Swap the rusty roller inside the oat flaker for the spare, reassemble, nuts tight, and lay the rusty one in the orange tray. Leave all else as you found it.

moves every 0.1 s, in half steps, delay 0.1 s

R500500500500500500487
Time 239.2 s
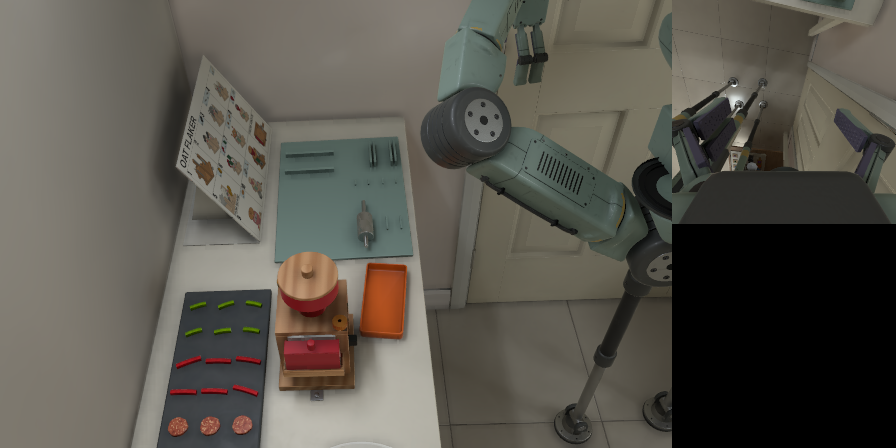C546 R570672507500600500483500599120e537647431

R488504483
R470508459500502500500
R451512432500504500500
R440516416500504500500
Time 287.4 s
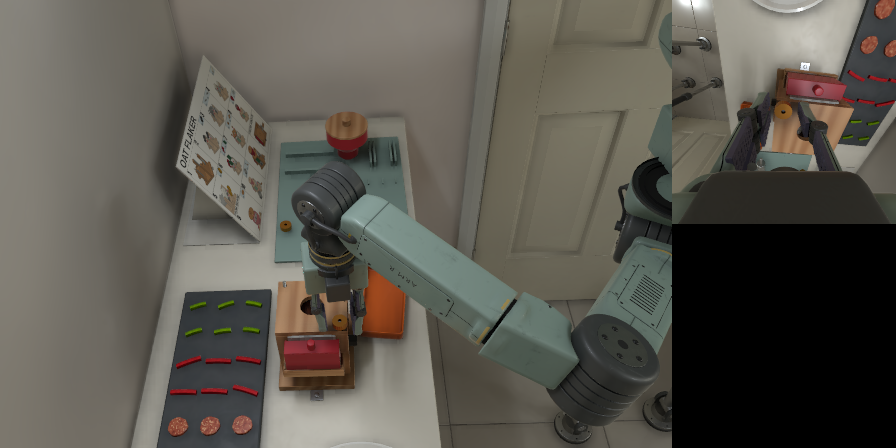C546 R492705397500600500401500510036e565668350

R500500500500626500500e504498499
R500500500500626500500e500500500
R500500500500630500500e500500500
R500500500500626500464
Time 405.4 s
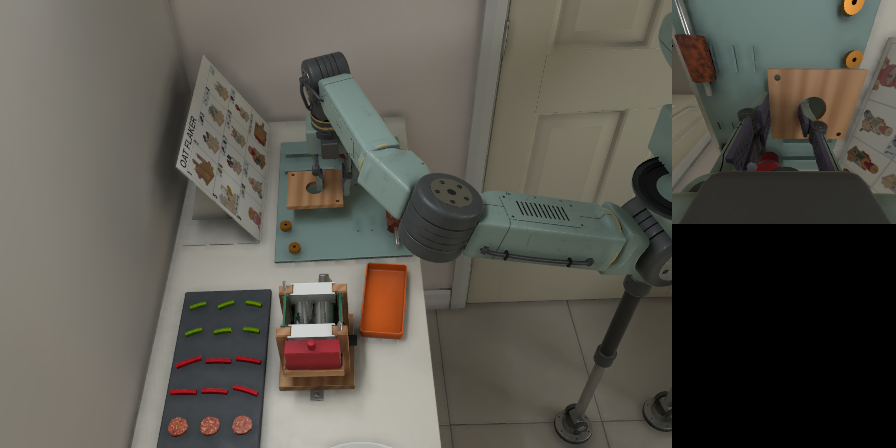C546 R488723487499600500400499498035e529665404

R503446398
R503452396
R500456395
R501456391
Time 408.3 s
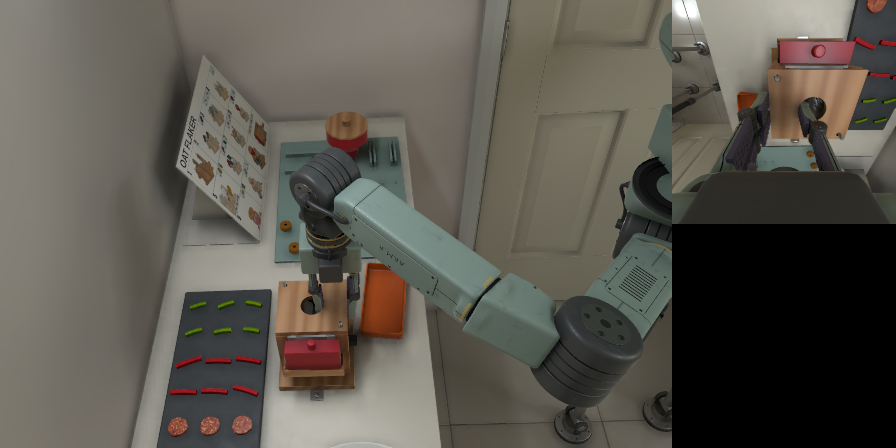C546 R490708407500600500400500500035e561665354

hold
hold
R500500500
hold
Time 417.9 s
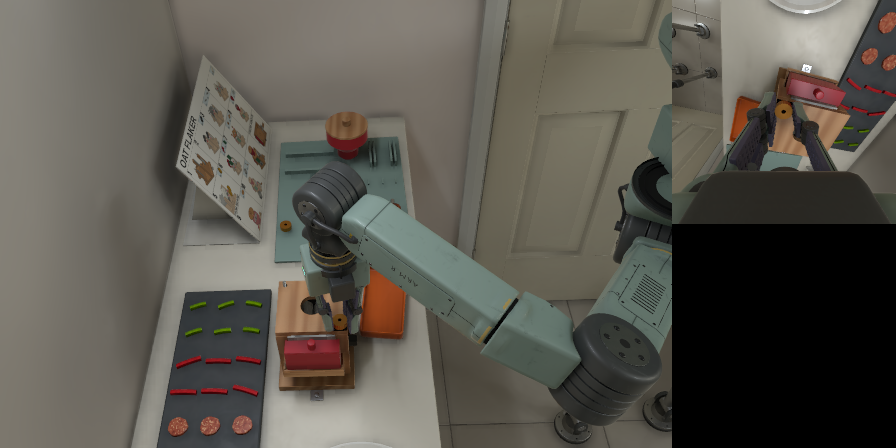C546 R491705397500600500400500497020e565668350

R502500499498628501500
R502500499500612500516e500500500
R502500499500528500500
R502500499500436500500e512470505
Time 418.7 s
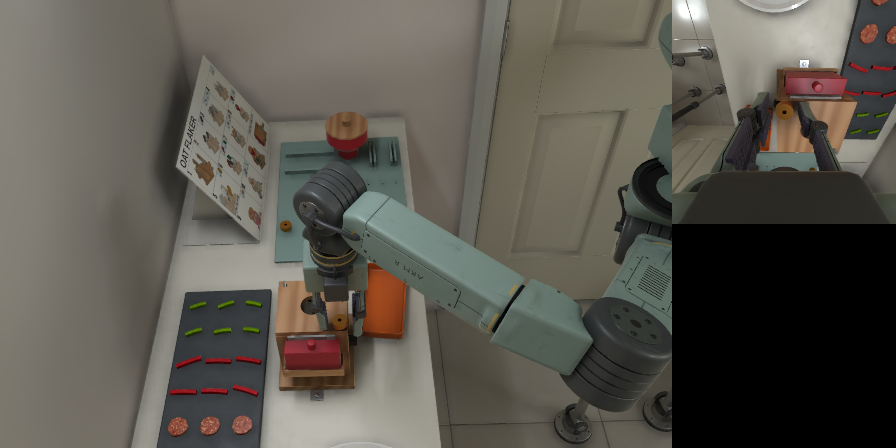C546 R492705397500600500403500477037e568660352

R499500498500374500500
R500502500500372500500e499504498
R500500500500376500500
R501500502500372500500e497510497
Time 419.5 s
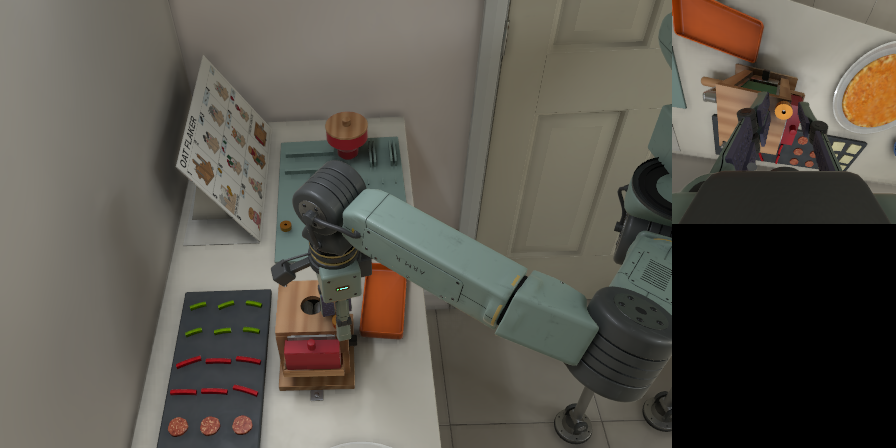C546 R492705397500600500543500410037e569659352

R500500500500372500500e502498499
R501500502500374500500e499504498
R500500500500372500500e502498499
R500500500500374500463e503494501
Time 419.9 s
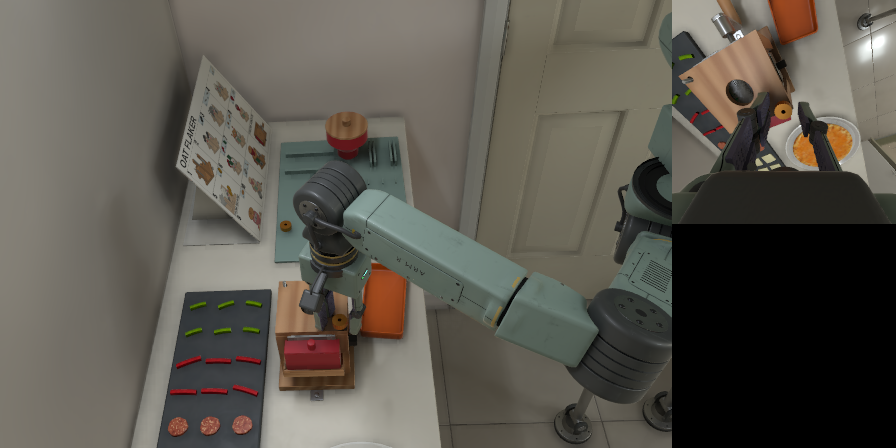C546 R492705397500600500598500479037e569659352

R500500500500374500500
R500500500500382500500e506484506
R500500500500422500500
R500500500
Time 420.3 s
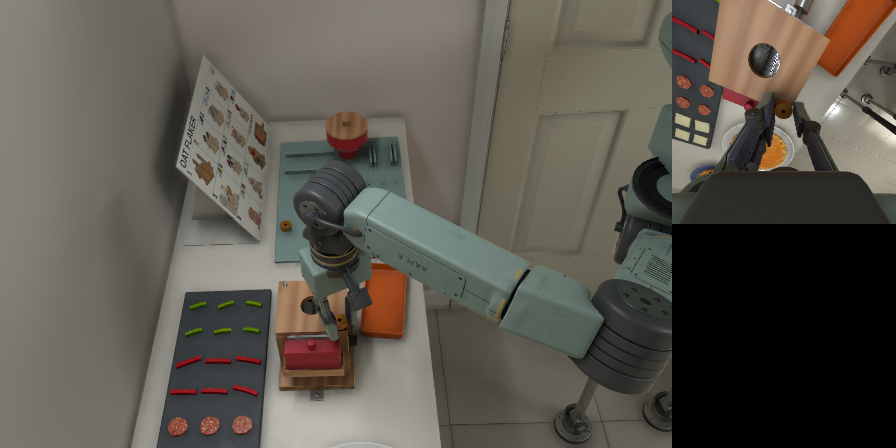C546 R492705397500600500585500553021e570656353

hold
R500500500500500500500
hold
hold
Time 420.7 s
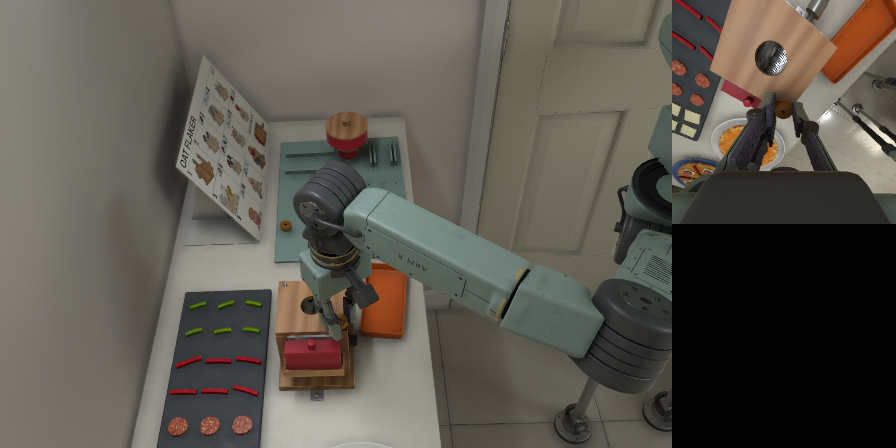C546 R492705397500600500584500554021e570656353

R500500500500550500500
R500500500500600500500e486538488
R500500500500624500500
R500500500500626500500
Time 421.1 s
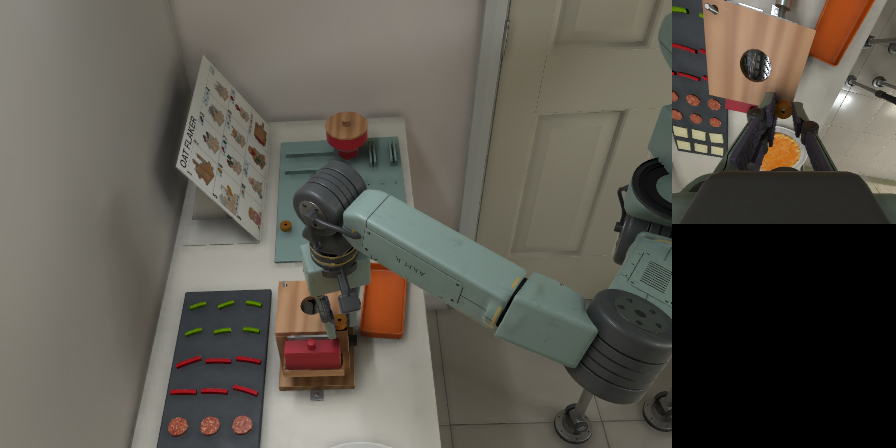C546 R492705397500600500600500502020e568661351

R500500500500626500500
R501500502500628500500
R501500502500628500500e491522497
R501500502500628500500e497508499
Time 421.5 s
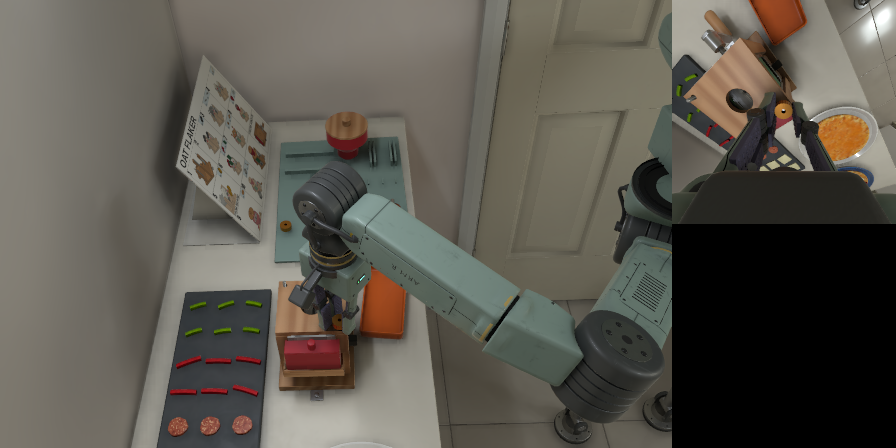C546 R492705397500600500564500423020e565667350

R501500502500628500500
R503500501500628500500e500498500
R503500501500630500500e500498500
R503500501500626500500e503492501
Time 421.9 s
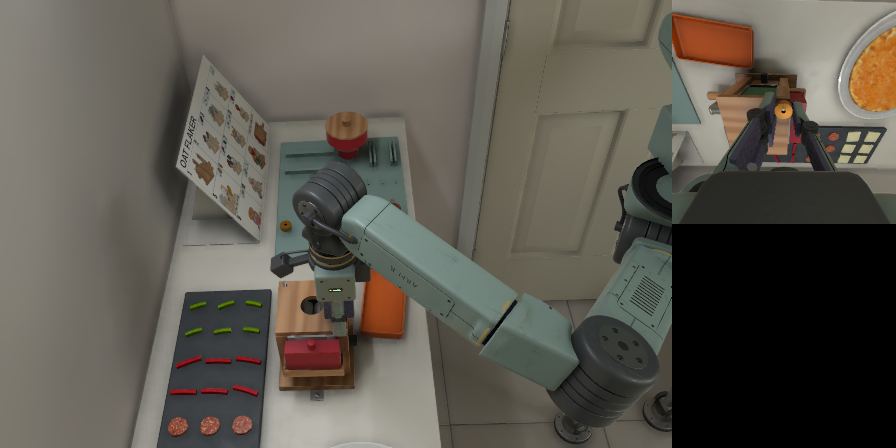C546 R491705397500600500479500402020e565668350

R503500501500626500500e501496502
R503500501500628500500
R502500499498626501500e502498499
R502500499498626501500
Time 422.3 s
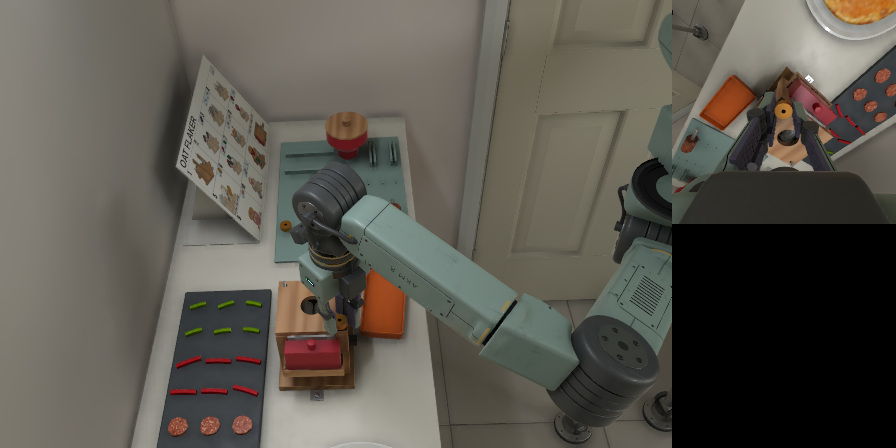C546 R491705397500600500411500455020e565668350

R502500499498626501500e504490501
R502500499500628500500e503494501
R502500499500626500500
R502500499500610500516e503492501
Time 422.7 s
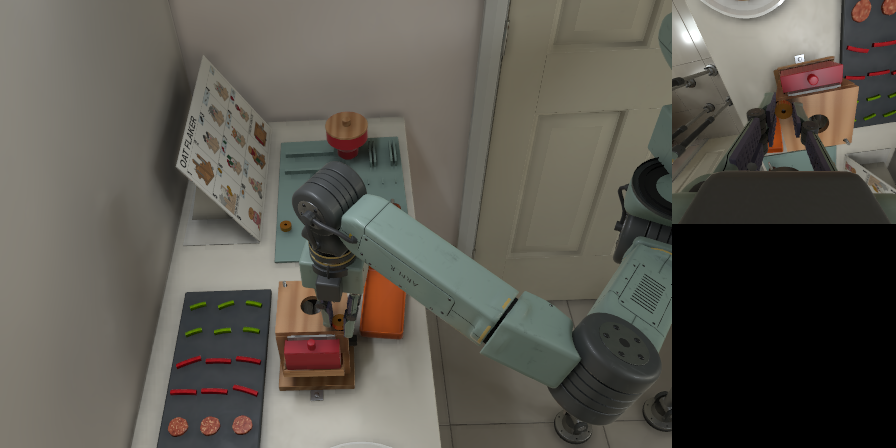C546 R492705397500600500409500542020e565669350

R502500499500526500500
R502500499500434500500
R500500500500386500500
R500500500500372500500
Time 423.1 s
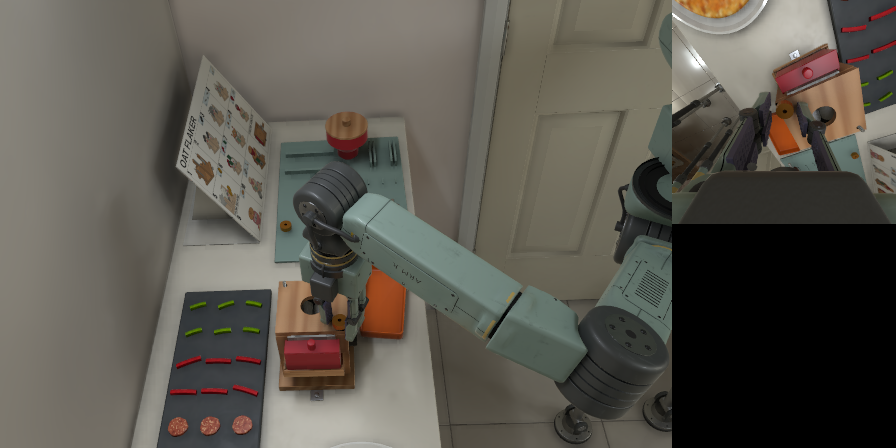C546 R492705397500600500403500522037e567663351

R500498500500372500500
R500500500500372500500e506484505
R497500499500372500500e500498500
R500502500500374500500e499504498
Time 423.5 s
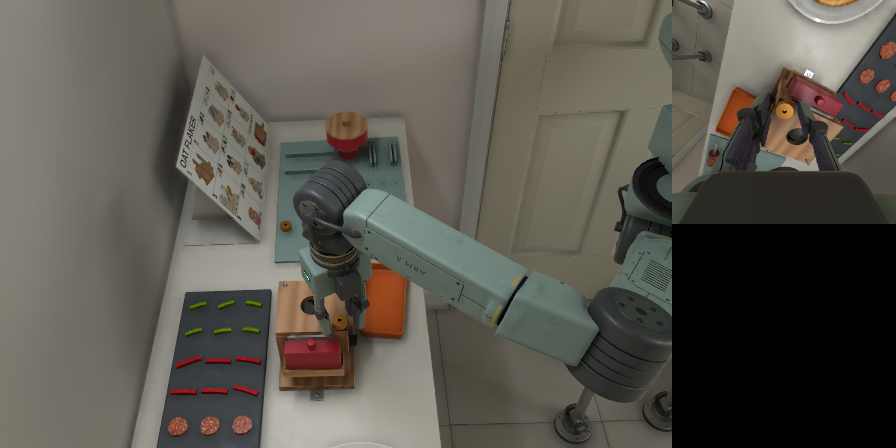C546 R492705397500600500422500438037e569659352

R500500500500372500500e500502500
R500500500500372500500e502502499
R500498500500374500500e500500500
R500500500500372500500e500500500
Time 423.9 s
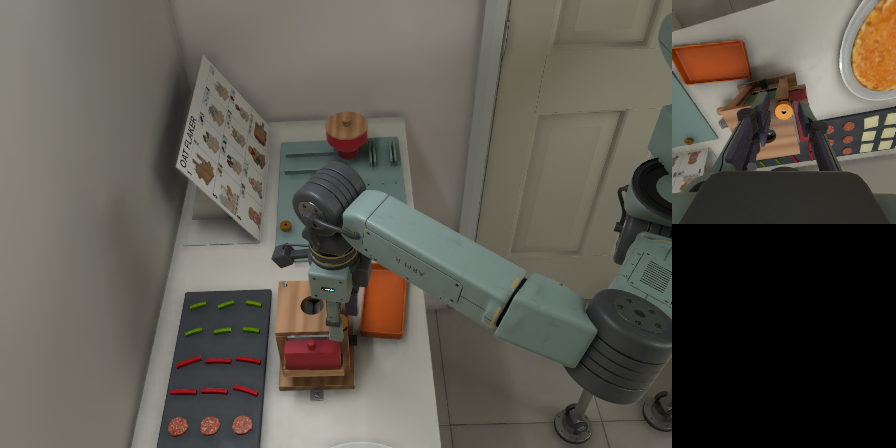C546 R492705397500600500500500400037e569659352

R500500500500372500500e499502498
R500500500500372500500e499502498
R500500500500372500500e500500500
R500500500500374500500e502500499
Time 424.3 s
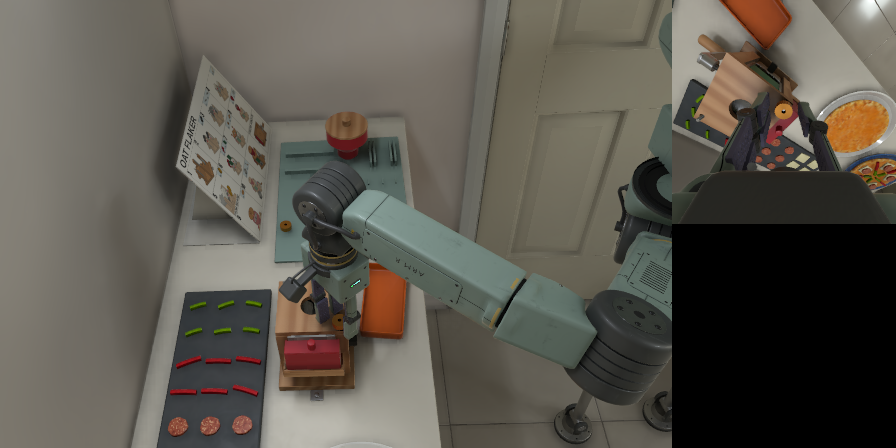C546 R492705397500600500579500439037e568659352

R500500500500374500500e505492503
R500500500500372500464e502498499
R500500500500372500500
R500500500500382500500e508480506
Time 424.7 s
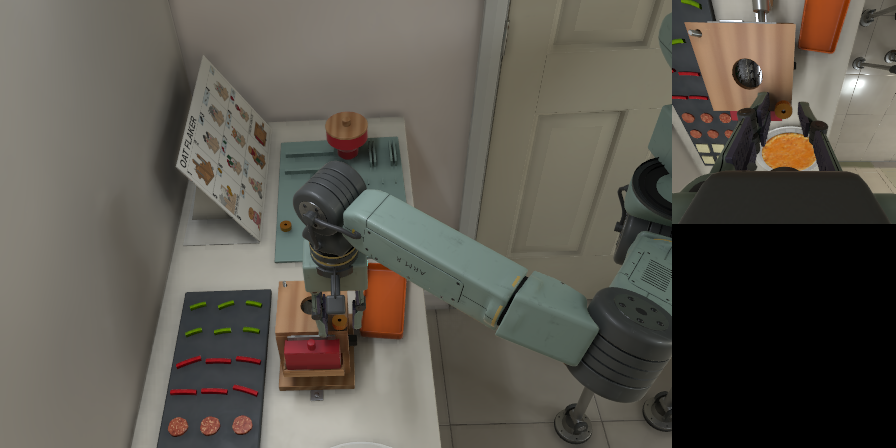C546 R492705397500600500597500524033e569658352

R500500500500424500500
hold
R500500500
R500500500500500500500
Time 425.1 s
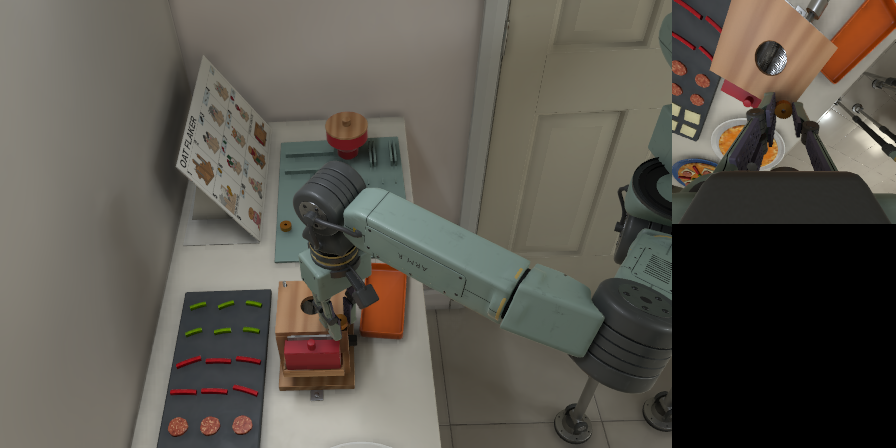C546 R492705397500600500584500554021e570655353

hold
hold
R500500500500550500500
R500500500500600500500
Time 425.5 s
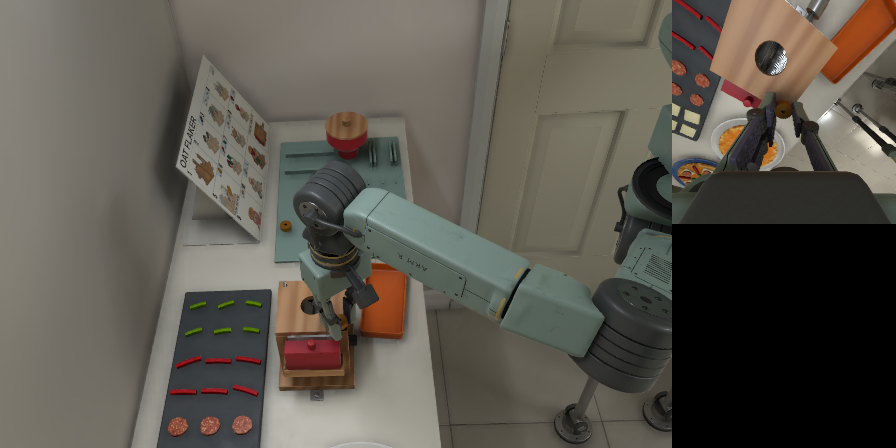C546 R492705397500600500589500545020e570656353

R500500500500628500500
R500500500500628500500
R500500500500628500500
R501500502500626500500
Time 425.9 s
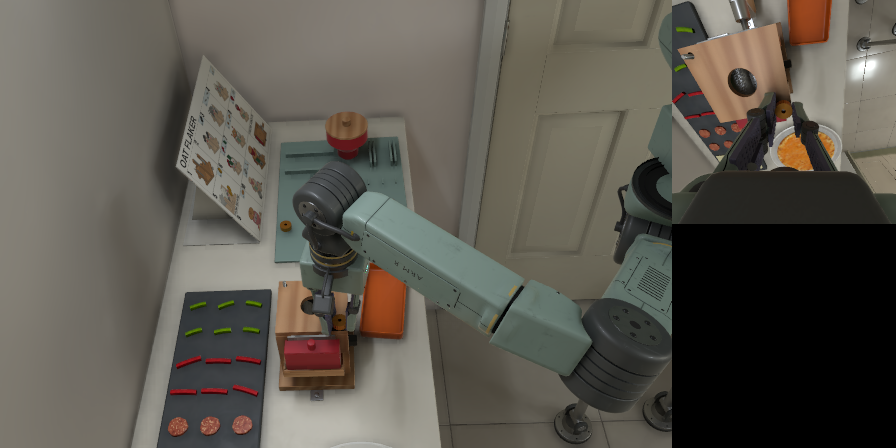C546 R492705397500600500591500459020e567664351

R501500502500628500500
R501500502500626500500e495514497
R501500502500626500500
R503500501500626500500e502498499
